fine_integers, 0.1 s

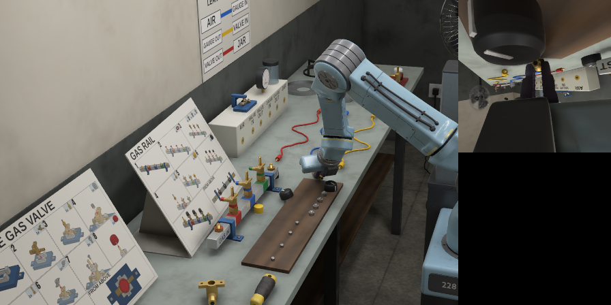R -251 -465 31, -47 -36 -80, 61 -79 0, 10. Base. Camera 1588 69 925, -84 -38 -39, -39 92 -5
-25139,-46506,3077,26576,9063,-8749,978,0,0,0

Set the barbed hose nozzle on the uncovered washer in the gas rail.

-23861,-46864,5856,26871,9120,-8015,0,-12,-1,-1
